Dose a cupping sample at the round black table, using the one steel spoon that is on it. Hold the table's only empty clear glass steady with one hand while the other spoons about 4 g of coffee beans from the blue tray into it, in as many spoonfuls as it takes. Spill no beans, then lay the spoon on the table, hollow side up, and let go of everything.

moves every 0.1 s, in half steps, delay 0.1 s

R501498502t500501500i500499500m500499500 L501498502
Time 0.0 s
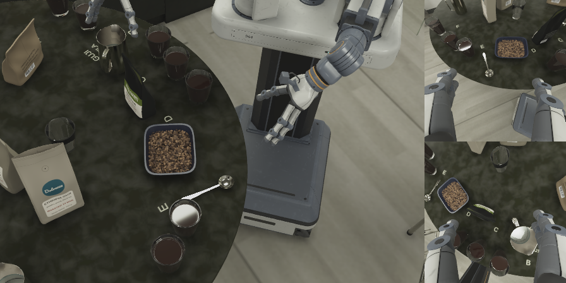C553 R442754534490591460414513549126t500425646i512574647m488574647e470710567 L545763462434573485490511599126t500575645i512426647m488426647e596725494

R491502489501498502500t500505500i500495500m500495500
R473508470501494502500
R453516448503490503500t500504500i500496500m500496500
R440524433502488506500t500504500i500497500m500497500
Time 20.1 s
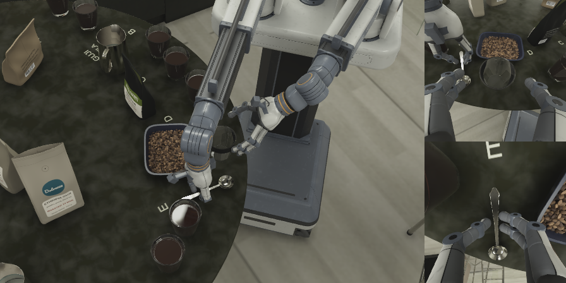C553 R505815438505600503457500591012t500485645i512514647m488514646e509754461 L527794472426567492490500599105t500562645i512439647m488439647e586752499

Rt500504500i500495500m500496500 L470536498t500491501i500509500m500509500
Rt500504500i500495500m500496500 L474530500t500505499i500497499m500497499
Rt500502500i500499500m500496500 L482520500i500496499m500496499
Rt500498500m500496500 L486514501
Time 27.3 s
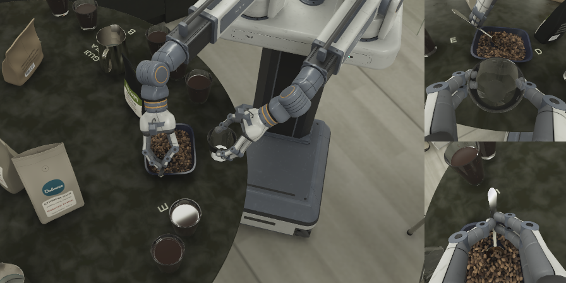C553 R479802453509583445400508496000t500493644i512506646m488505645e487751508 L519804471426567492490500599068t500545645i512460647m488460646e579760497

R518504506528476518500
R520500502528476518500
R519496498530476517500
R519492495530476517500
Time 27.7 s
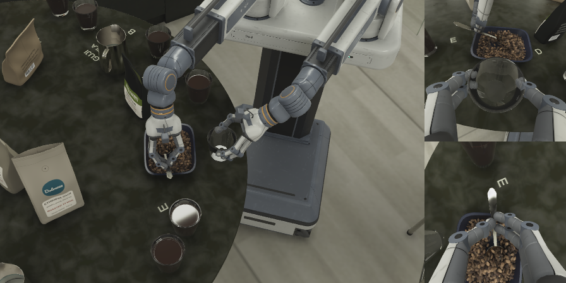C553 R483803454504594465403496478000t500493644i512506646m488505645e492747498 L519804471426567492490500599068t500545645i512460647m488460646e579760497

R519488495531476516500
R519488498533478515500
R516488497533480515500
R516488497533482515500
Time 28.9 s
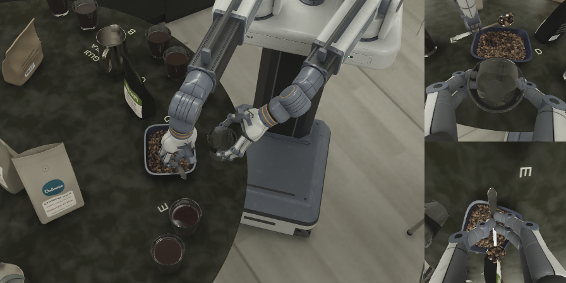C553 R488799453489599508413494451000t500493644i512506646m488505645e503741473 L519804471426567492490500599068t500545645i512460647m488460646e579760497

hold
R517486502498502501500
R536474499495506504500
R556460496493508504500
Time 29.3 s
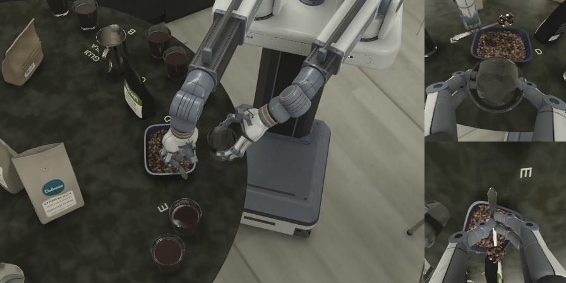C553 R491797453488599507412493452000t500493644i512506646m488505645e506739474 L519804471426567492490500599068t500545645i512460647m488461646e579760497

R569454496490510503500
R578452498489512499500
R581456501489514493500
R582464503490514485500
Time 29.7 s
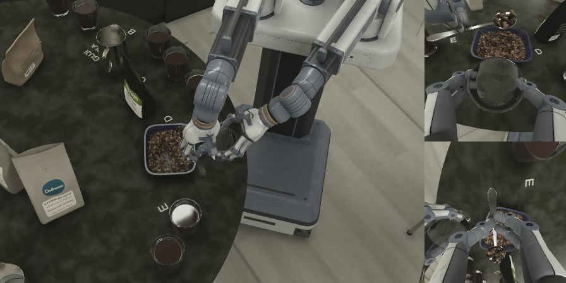C553 R504790452488599501409489459000t500493644i512506646m488505645e515734476 L519804471426567492490500599068t500545645i512460647m488461646e579760497

R581474504493512475500
R571484504495510465500
R558492502497508461500
R541498500497504458500
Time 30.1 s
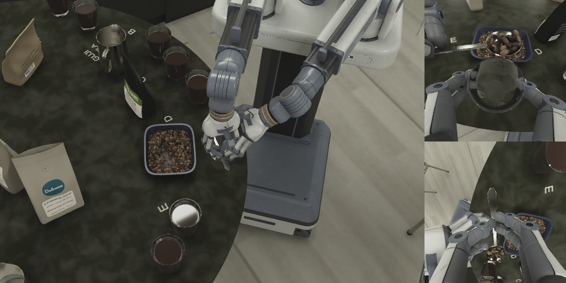C553 R519785453506600497406504467000t500493644i512506646m488505645e521729479 L519804471426567492490500599068t500545645i512460647m488461646e579760497

R527502498497502458500
R516500500497500458500
R510500502497500458500
R504498502497500458500
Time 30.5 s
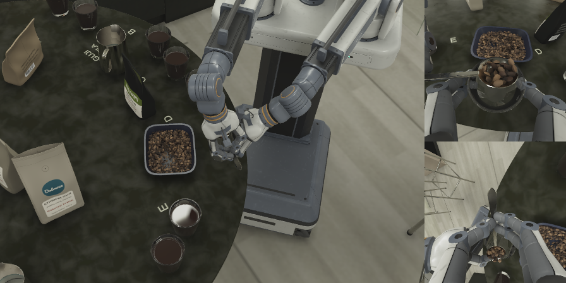C553 R525786452533594495410530467000t500493644i512506646m488505645e513732480 L519804471426567492490500599068t500545645i512460647m488461646e579760497

R501496502497500458500
R497496503497500458500
R495498504496500460500
R493498504494500461500
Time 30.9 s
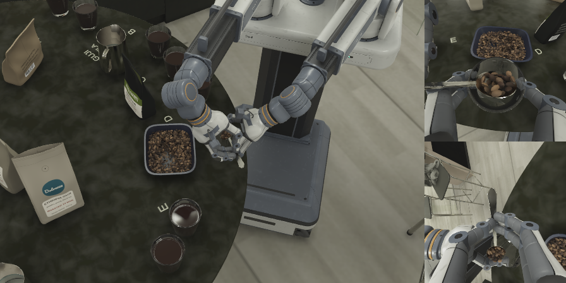C553 R525785452561579493424556466000t500493644i512506646m488505645e498740480 L519804471426567492490500599068t500545645i512460647m488461646e579760497

R493498504493500459500
R493498504491502461500
R491498505490502459500
R489498506488502460500
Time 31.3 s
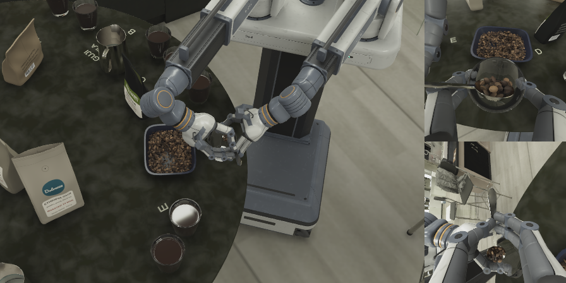C553 R524785452578561489439571464000t500493644i512506646m488505645e489747482 L519804471426567492490500599068t500545645i512460647m488461646e579760497

R488498504487502462500
R487496506487504462500
R485496507487504462500
R482496510485506463500
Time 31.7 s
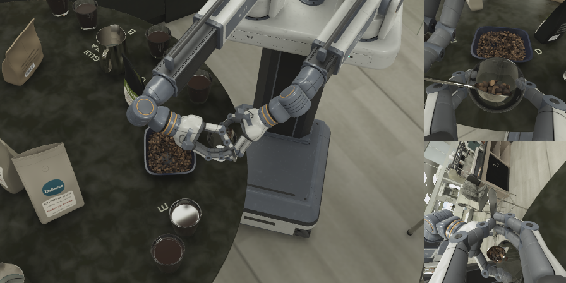C553 R522784453591537483460581458000t500493644i512506646m488505645e480758485 L519804471426567492490500599068t500545645i512460647m488461646e579760497

R481494508484506464500
R481492508481508464500
R481488508481508464500
R480486511479508465500
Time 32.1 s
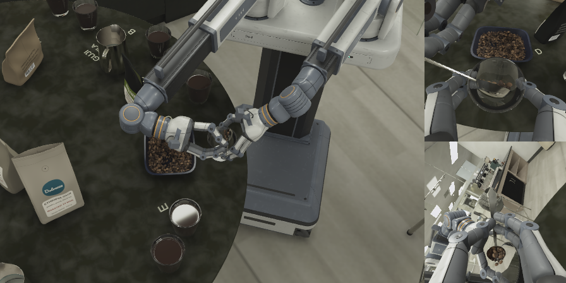C553 R518783454597511476478584450000t500493644i512506646m488505645e474771489 L519804471426567492490500599068t500545645i512460647m488461646e579760497

R482482512481508467500
R482478512478510466500
R485476513478510466500
R483476511478510469500
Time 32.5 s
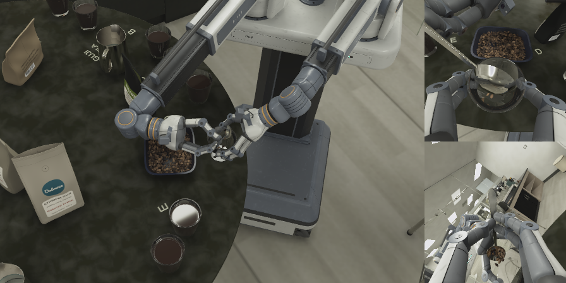C553 R513778456594481470496578437000t500493644i512506646m488505645e471784495 L519804471426567492490500599068t500545645i512460647m488461646e579760497

R483474511479510471500
R485476510480510475500
R489480509485508481500
R495488507491506489500
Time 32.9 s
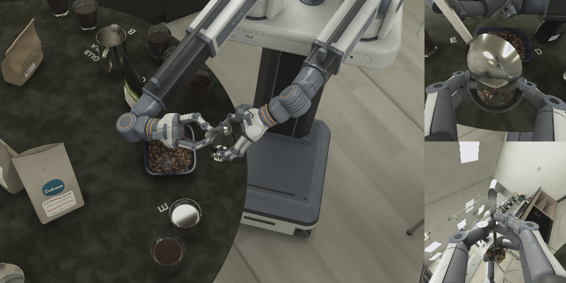C553 R510774458587463468504569428000t500493644i512506646m488505645e471789497 L519804471426567492490500599068t500545645i512460647m488461646e579760497

hold
hold
hold
hold
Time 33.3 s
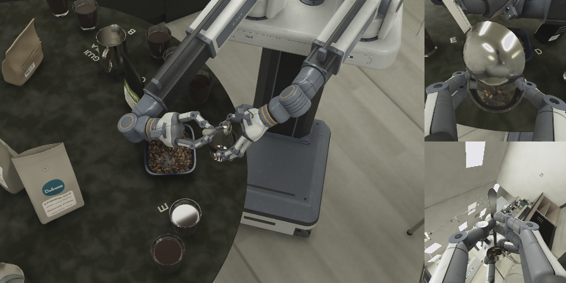C553 R509773458585459468505568426000t500493644i512506646m488505645e472790498 L519804471426567492490500599068t500545645i512460647m488461646e579760497

hold
R501498502
hold
R504498492505500503500
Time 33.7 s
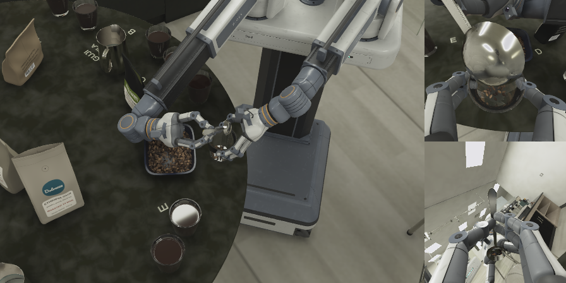C553 R509773458585459468505568426000t500493644i512506646m488505645e472790498 L519804471426567492490500599068t500545645i512460647m488461646e579760497

R508496478513500507500
R514496463522502511500
R516500453528502516500
R518502449532502517500
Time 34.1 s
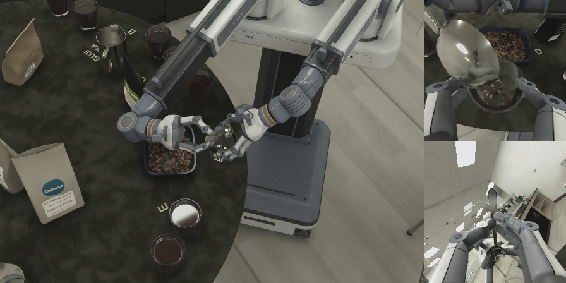C553 R511774453587467463500575434000t500493644i512506646m488505645e472787496 L519804471426567492490500599068t500545645i512460647m488461646e579760497

R516502453534502519500
R514502463532504517500
R511502473527504514500
R509502485518502509500
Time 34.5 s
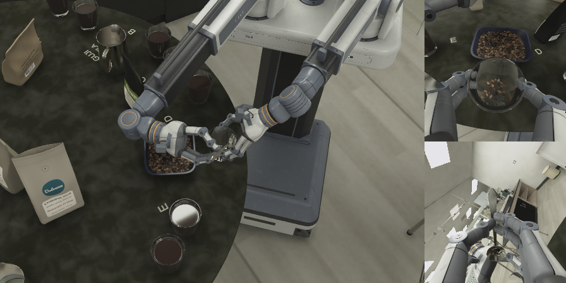C553 R514775444589487457490587452000t500493644i512506646m488505645e473779491 L519804471426567492490500599068t500545645i512460647m488461646e579760497

R505500493
hold
hold
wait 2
R507498496508498504500
